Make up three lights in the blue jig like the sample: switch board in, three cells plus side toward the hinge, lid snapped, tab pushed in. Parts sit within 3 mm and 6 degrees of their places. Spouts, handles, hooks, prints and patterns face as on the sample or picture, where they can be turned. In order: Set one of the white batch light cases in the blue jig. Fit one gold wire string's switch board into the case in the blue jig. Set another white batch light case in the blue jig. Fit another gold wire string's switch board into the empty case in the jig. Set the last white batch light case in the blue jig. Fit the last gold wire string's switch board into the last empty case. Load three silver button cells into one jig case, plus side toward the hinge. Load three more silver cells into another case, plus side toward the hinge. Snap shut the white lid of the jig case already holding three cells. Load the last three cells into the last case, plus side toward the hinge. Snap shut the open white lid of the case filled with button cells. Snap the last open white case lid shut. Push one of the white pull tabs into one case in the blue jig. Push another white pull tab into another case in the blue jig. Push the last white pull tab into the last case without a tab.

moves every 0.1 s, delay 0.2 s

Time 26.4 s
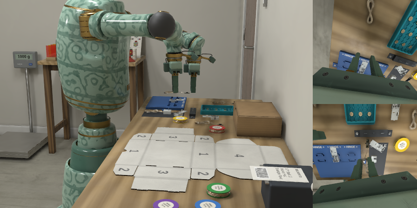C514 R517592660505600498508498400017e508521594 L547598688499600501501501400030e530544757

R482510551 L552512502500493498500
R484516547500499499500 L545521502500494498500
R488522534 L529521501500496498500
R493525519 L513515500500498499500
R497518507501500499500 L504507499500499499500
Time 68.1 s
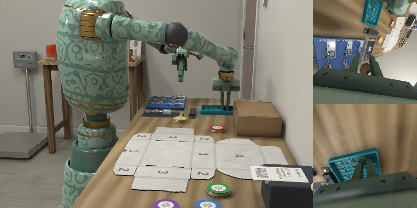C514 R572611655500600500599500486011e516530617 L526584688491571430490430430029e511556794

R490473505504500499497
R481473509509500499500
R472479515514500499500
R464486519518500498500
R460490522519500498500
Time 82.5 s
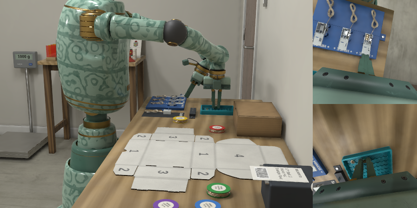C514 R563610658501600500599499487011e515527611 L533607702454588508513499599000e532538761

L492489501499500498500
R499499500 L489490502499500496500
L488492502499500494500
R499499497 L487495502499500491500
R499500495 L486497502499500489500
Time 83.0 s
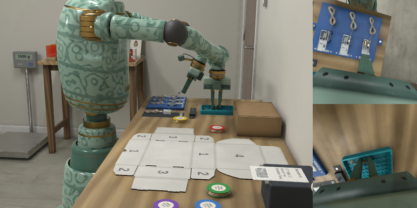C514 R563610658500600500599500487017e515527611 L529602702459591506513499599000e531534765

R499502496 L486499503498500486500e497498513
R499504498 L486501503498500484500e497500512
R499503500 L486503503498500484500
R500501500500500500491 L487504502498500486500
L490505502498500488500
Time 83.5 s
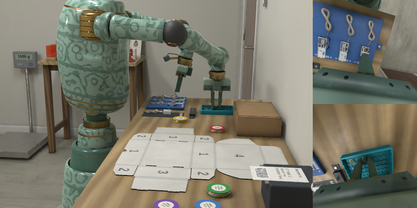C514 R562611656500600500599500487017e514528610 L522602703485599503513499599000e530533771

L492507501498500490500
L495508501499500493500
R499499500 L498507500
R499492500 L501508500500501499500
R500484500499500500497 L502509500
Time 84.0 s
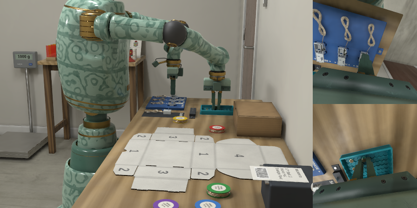C514 R562611656500600500599500487011e514528610 L518605704500600501513499599000e530534772

R500480500 L503510500
R500482500 L503511500
R501489500 L503512501
hold
hold
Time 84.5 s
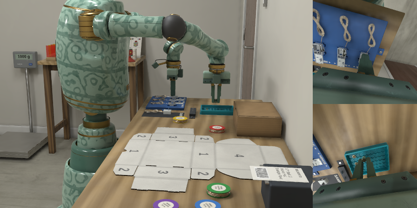C514 R562603656501600499599499487011e514523609 L518606703500600500514500599000e530535772

hold
L503512500
hold
R502500499
R503500499
hold
R502501500
hold
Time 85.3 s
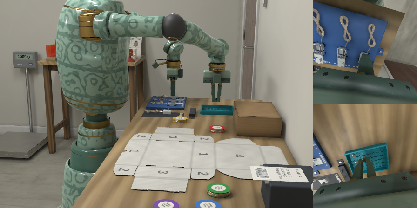C514 R562603656501600499599499487011e514523609 L518606703500600501514499599000e530535772

hold
R498490501502500500500 L503503500
R494481504505500500500 L503493500500501500500
R485475510510500499500 L503482499498507499500
R474476516515500498500 L500476498496514499527
R468484520518500497500 L501481496494522499500
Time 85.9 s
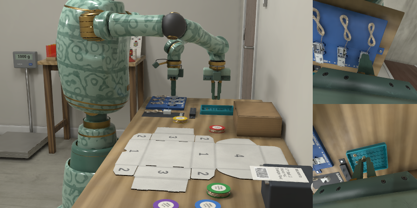C514 R561598657501600504599500487011e513520604 L519604703500600500515500599000e530533773

R467494521520500498500 L501491494493529499500
R467499521520500499500 L502496493492532499500
R467499521520500498500e481519472 L502495494492532498500
R466499522520500498500 L502495494492532496500
R466499522520500498500 L502495494491532495500
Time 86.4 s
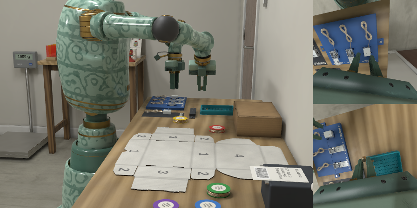C514 R545592668506593536599499487011e504526587 L520597701499599488558510581027e528534778

R468499521520500498500 L501496494491532494500
R471499519519500498500 L502495494491531493500e492514511
R477499514514500498500 L502495493491531492500
R485499509509500499500 L502495494491531492500
L502495494491531491500
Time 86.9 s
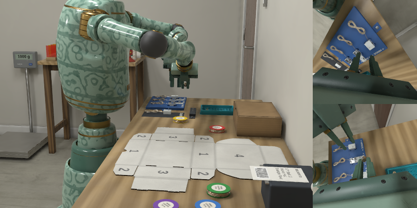C514 R528591679509575566599500486011e494538577 L521595698499597474594510533027e524540784

R498500502 L502495494490530490500
L502495494490530489500
L502495494490529488500
L502495494490529487500
L502495493490529486500
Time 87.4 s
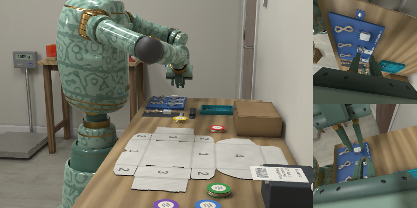C514 R526591680510571570599500486011e493539577 L523592694496591460597494477027e520545788

L501495493490528485500
L501495494490528484500
L502495494490527483500
L502495494490527483500
L502495494490526482500
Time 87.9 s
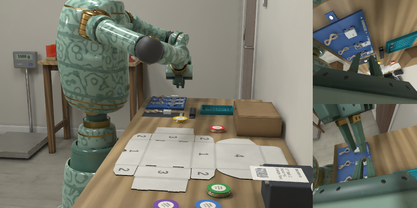C514 R526591680510571570599500486011e493539577 L524590691495584447568464436027e517549791

L502495494490526482500
L502495494489525481500
L502495494489524481500
L501496495491520483500
L501497496493515486500
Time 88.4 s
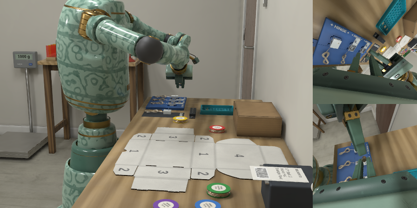C514 R526591680510571570599500486011e493539577 L525587688493576435516436424027e513553793

L500498498496509491500
L500499499
hold
hold
hold
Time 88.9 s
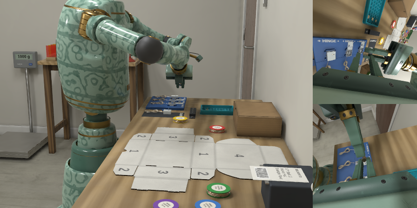C514 R526591680510571570599500486011e493539577 L525586686492571431490430429027e512555793

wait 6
R498500500
hold
hold
hold
L500500499
L501502498
L500504496
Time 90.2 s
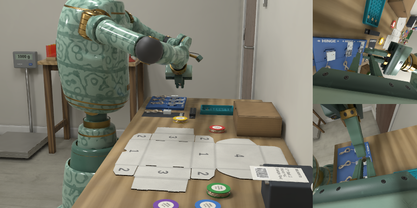C514 R525591680510571570599500486011e493539577 L525586686492572431491430429027e512555793

L499506494
L499505494
L500503496
hold
L499500500
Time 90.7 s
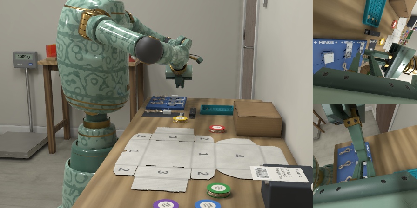C514 R525591680510571569599500486011e493539577 L526589684492572431491430429027e513557791

L499500500500500500486
hold
hold
hold
hold
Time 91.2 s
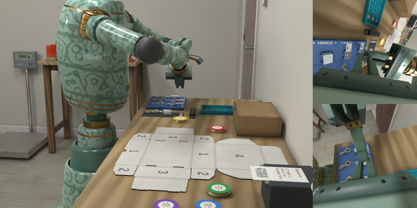C514 R525591680510571569599500486011e493539577 L526589684492571430491430429016e513557791

hold
R499499500500500500510
R499499500500500500508
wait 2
R500502498 L500499501
R499505495 L500497502
R501507490498500500500 L499496503500498501494
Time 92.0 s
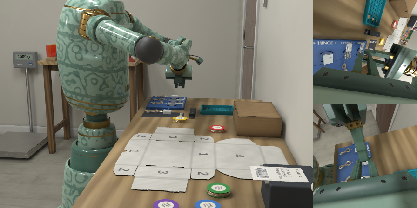C514 R525591680510571570599500486019e492539577 L526589684492572431491430429016e513557791

R504507485495500501500 L498498504500494503500
R510506479491500501495 L497501503501487506500
R517503475486500502500 L496505502503480510500
R522501473482500502500 L495508501505476512504
R523500472480500503500 L495509501506475512500
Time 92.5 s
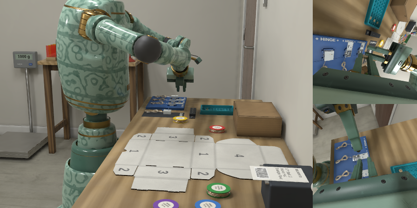C514 R528595672509578562599500486014e492536576 L525589685497572430505431428015e511557793

R523500471479500503500 L494509500507475512500
R523499471480500502500 L494509500508475512500
R523499471480500502500 L494508500510475512500
R523500471480500503500 L494508500511475512500
R523505473480500503500 L494509501512475512500
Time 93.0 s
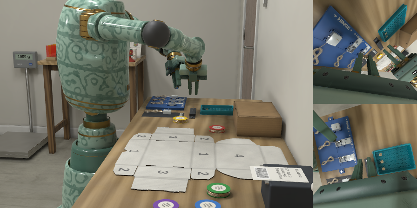C514 R541595657505595532599500487014e501523583 L522593685511580441551445434015e514559787

R521514475482499502500 L494509501513475512500
R516521480486499501500 L494508501514476512500
R509523488492500501500 L494508500516477512500
R504518495496500500500 L494508500517478512500
R501509499 L495508501517478511500
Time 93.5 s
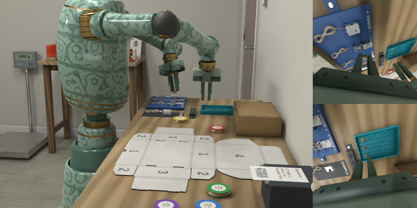C514 R551601644500600502599500487014e507521593 L520598686513593467586472456015e523555772

L495507501516480510500
L495506501515484508500
L497504500511490505500
L498501500505495503500
hold
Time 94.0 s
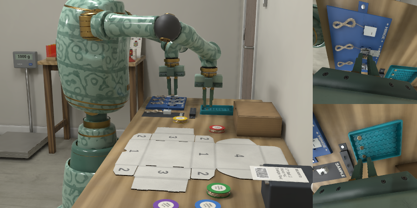C514 R552605644500600500599500487014e508522594 L517602686502600498599497485015e529547756

hold
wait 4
L500500500
hold
hold
hold
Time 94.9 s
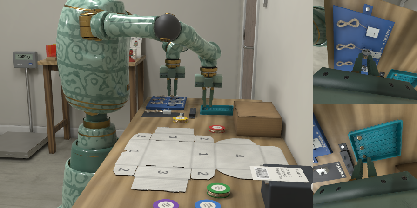C514 R552605644500600500599500487014e508522594 L517602686500600500599500487015e530546756

R499501503
R499503505
R500507505
R500511503500501500500
R500513501
R499512500
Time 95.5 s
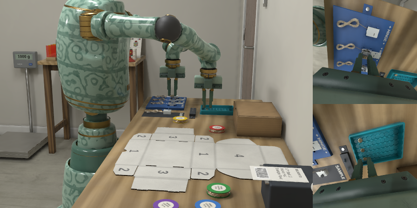C514 R552608646500600500599500487014e509524596 L517602686500600500599500487015e530546756

R499507500
hold
hold
R500501501500500500495
hold
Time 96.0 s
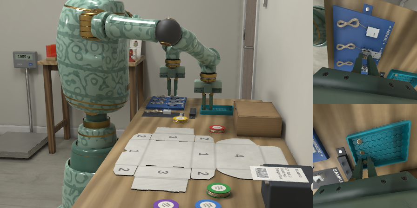C514 R552611646500600500599500487014e509526596 L517602686500600500599499487015e530546756

R499501500
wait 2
R499499500
R499496500
R500494500
R500494501
R500496506
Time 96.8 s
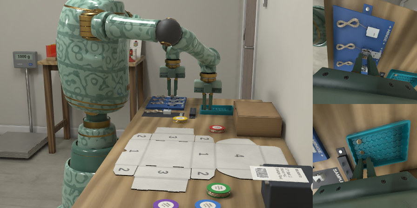C514 R552610646500600500599500487011e509525596 L517602686500600500599500487015e530546756

R501498511
R501499516
R502500518
R501501513
R500502505
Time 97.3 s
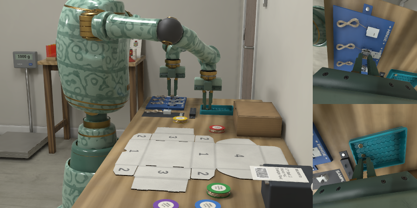C514 R552609651500600500599500487011e511525600 L517602686500600500599500487015e530546756

hold
R500501500
hold
R499500500500500500503
hold
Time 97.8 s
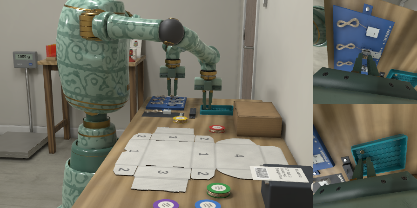C514 R553610653500600500599500487011e511526602 L517602686500600500599499487015e530546756

hold
R499500498
R499500496
R499502496
R500504498
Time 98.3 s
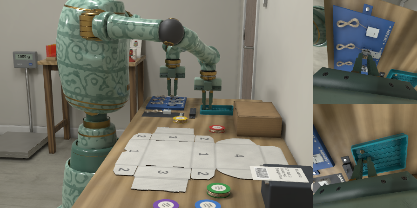C514 R552610652500600500599500486014e511526601 L517602686500600500599500487015e530546756

R500504499
hold
R499501500500500500496
hold
hold
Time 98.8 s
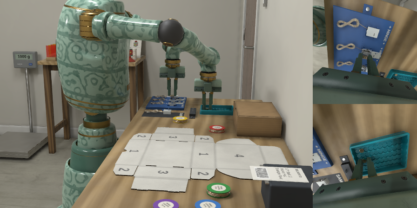C514 R552611652500600500599500487011e511526601 L517602686500600500599499487015e530546756

R499501500500500501497
hold
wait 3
R499499500
R499497500
R500494500
